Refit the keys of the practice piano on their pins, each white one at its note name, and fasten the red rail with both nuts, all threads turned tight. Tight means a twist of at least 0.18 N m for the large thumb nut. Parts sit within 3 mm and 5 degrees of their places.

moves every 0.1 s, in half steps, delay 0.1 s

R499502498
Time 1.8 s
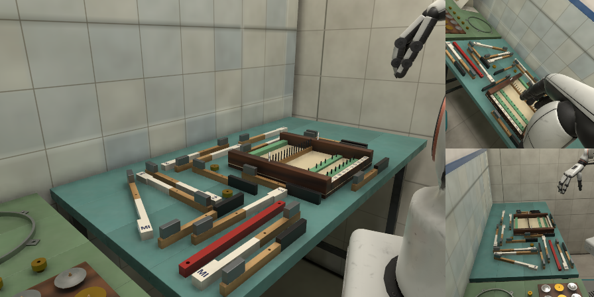C519 R615515420500600500409500541136t521485675i530648677m506649678r482650673l460647646e580436335

Ri499500500m500498500
Ri497500500m500473498r500485502l500497502
Ri494500500m501437479r501441491l502469509
Ri493500499m502423446r502417458l509424494
Rm503446439r503431425l510414454
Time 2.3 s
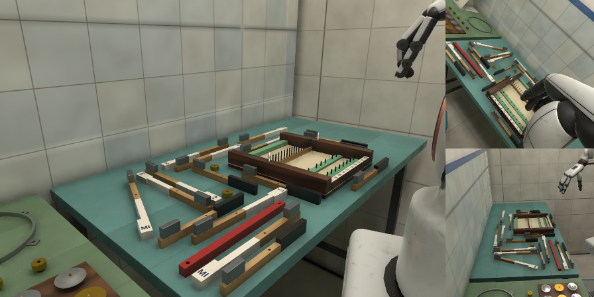C519 R615515420500600500409500541126t521485675i527648677m506616673r482625674l461638650e580436335

Rm502478458r502469435l506446436
R498502501l501487452
Rm500499491r501500492l499502479
Ri500501500m500500493r501500497l501502491
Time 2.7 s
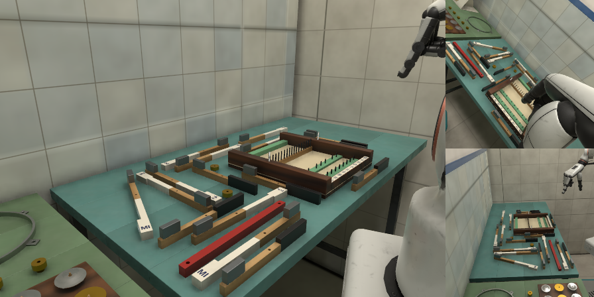C519 R615515420500600500409500542097t521484675i522643678m509562613r485557599l469553598e580435335

R495502503500502500500t500506501i500496500
R490504508498504501500t500511501i500490500l501500498
R473510526496510502500t500513501i500488500
R451518548493520504500t500513500i500489500
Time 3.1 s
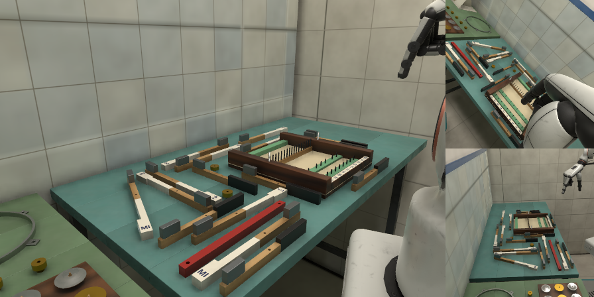C519 R614516421500600500409500543092t522488676i522640678m509562605r486557594l470556585e580436335

R430524568491528505500t500512500i500488500
R417528582489534506500t500512500i500488500
R412530585489536504500t500513500i500489500
R412532585490538503500t500512500i500489500
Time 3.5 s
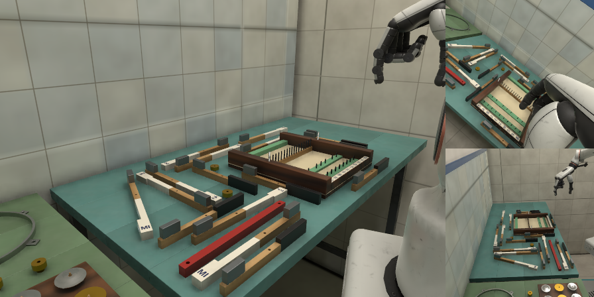C519 R600520434495600492420501560064t522507677i522621678m509562605r486557594l470555585e579437340

R416532583492538502500t500511500i500488500
R417532582493538504500t500510500i500489500
R418530579495540503500t500510500i500495500
R421530576496540500500t500502500i500496499
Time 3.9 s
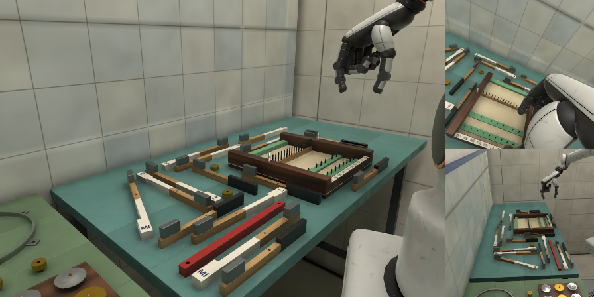C519 R584526451490598483437507577044t522520677i522609678m509562605r486557594l470555585e576439348

R420530574496540497500t501512498i501484497m500500497r500501497l501501497
R422532573499538498500t499502500i499499500m500500501r499500500l501500500
R421530569501538497500t500507499i500495499m501500500r499500500l501500500
R424532565501540497500t499497501i499508501m500500502r500500502l500500502
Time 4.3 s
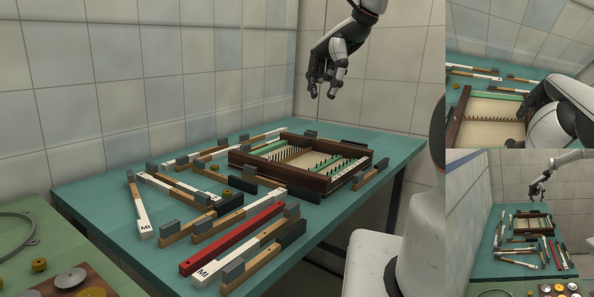C519 R565533469484597480465513593026t522531676i523596677m509562604r486557592l470556583e571442356

R423530563504540498500l500500501
R425532559505538497500
R423530559506540499500t500499500
R423530554508540498500
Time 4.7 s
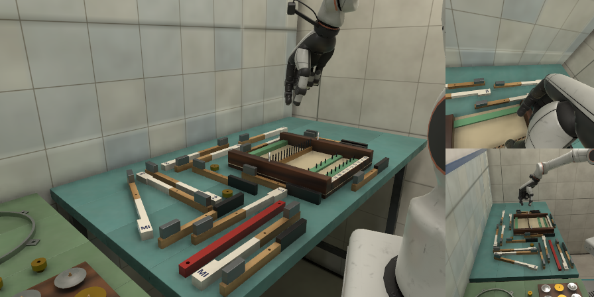C519 R548540483480597484493515599033t521529677i522604678m509562605r486557594l470556585e565445363

R426530548508538498500
R425530546511538499500
R426530543512538500500
R426530539512536500500
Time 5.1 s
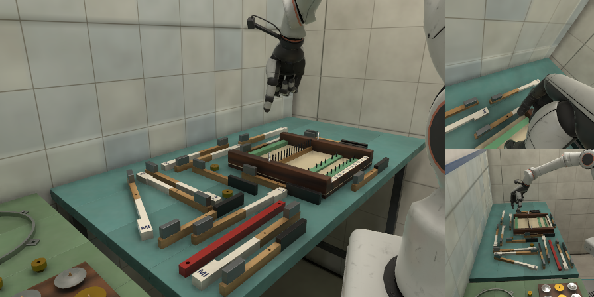C519 R532546495477597493522512597033t521529676i522604678m509562605r486557594l470556585e557450369

R425530537513536502500
R424530535515538503500
R421534535515538503500
R421542530514536504500
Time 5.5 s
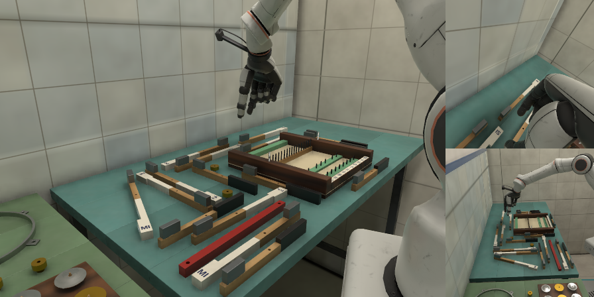C519 R516553504475596508548506587033t521529676i522604678m509562605r486557594l470556585e547456374

R429550525514532504500
R448556517511524503500
R467550511508516502500
R484534504
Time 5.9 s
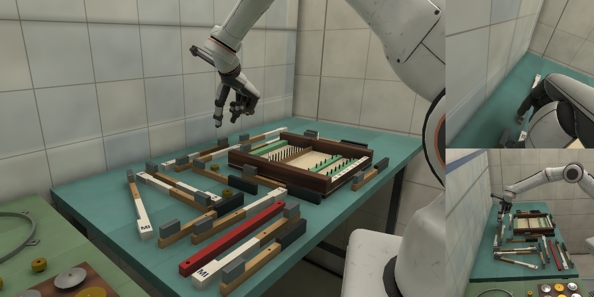C519 R501563511475595521567501574033t521529676i522604678m509562605r486557594l470556585e536467381

R496516500503502501500
hold
R499502498500500500500
hold
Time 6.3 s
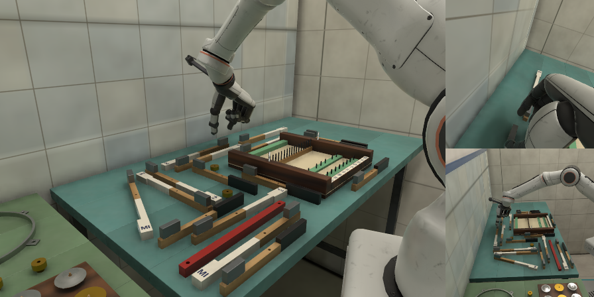C519 R499567512476594524570500572033t521529676i522604678m509562605r486557594l470556585e534470382

hold
R501506502
R501512502
R503520501
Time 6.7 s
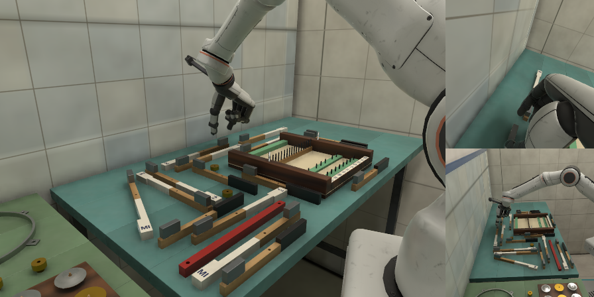C519 R499568512476594524570500572033t521529676i522604678m509562605r486557594l470556585e534470383

R502522499
R501524497
R499520498
R499522498
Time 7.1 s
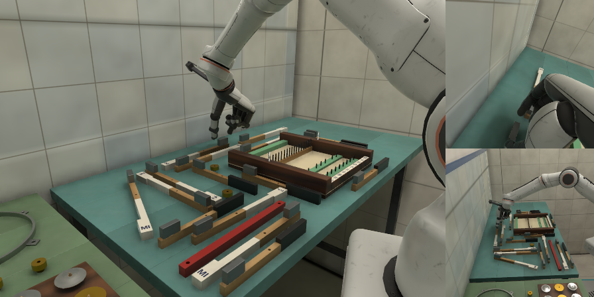C519 R499572512476594524570500572033t521529676i522604678m509562605r486557594l470556585e533472384

R502524499
R502520499
R502514499
hold
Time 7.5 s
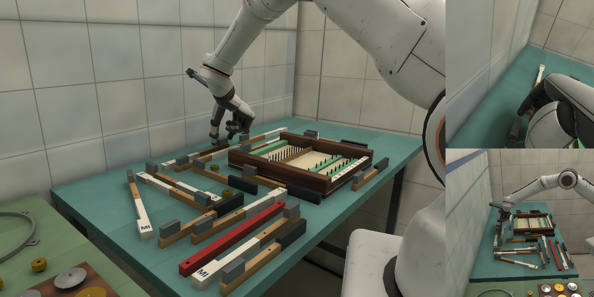C519 R499577512476594524570500572033t521529676i522604678m509562605r486557594l470556585e533474385

hold
hold
R499498498501498502500t500505500i499496500
hold
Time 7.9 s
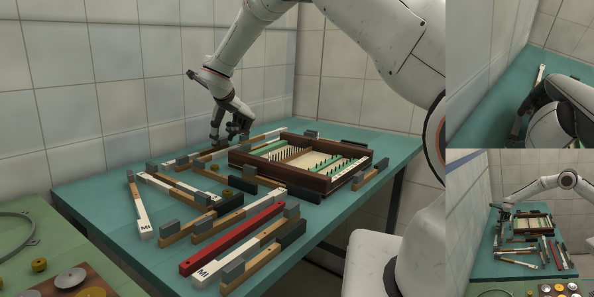C519 R499578512475594524570500572033t521529676i522604678m509562605r486557594l470556585e533474385

Rt500505500i500496500
Rt500504500i500496500
Rt500503500i500496500
Rt500503500i500496500
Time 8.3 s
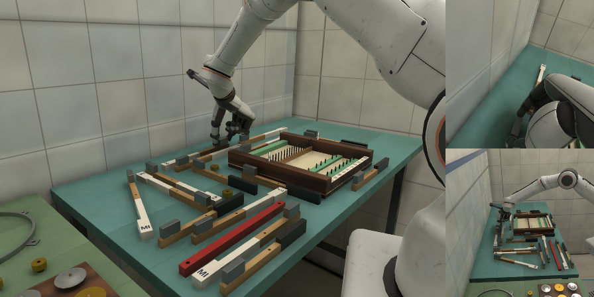C519 R499577512475594524569500572024t521535676i521600678m509561605r486557594l470556585e533474385

Rt500503500i500496500
Rt500504500i500496500
Rt500504500i500495500
Rt500501500i500498500r500500499l500500499
Rt500504499i500495499m500500496r500500496l500500497
Rm500499495l501500496
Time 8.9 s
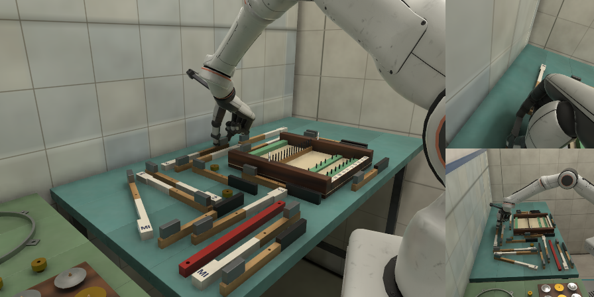C519 R499577512475594524569500572020t521538677i522596678m509561605r486557594l470556585e533474385

Rt500507499i500493499r500500496l501501496
Rm500500495r500500496l501501496
R502498499m500500495r500500496
R502490499r500501496l500501497
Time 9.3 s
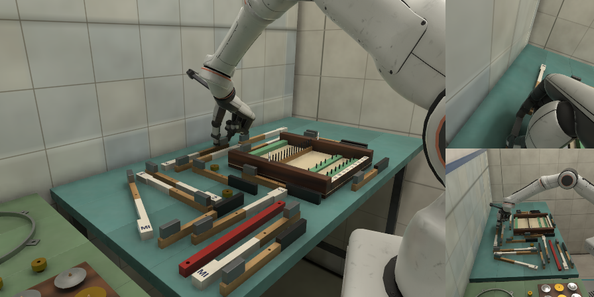C519 R499577512475594524569500572019t521538677i521595678m509561600r486557588l470556580e533474385

R502476499i501494498m500501496l500501497
R504448498498496501500r499501497
R505426497496488500500
R513412495493476499500m500501499r499502498l500501499
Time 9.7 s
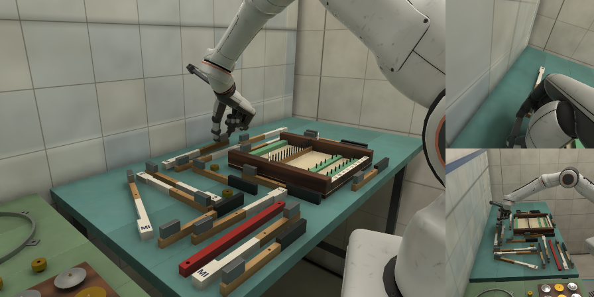C519 R499572512474594523568501573019t521538677i521595678m509562594r486558584l470558576e534471383

R518420492488466500500
R519442489487460501500
R517466486488456502500
R517486481489456504500
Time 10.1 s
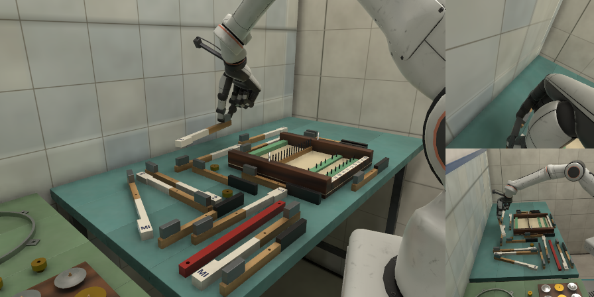C519 R502556511472595513554504584020t521538677i521595678m509563593r486559583l469559575e541463379

R516494480489456506500
R516500475489456506500
R516500471491454509500
R515500464494454510500
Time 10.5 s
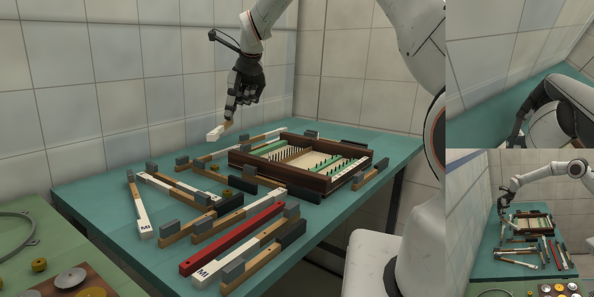C519 R505554505469595493519513597020t521538677i521595678m509563593r486559582l469559575e547461380

R513502461496454509500
R512500455497452511500
R516500450500452512500
R516502446501452511500
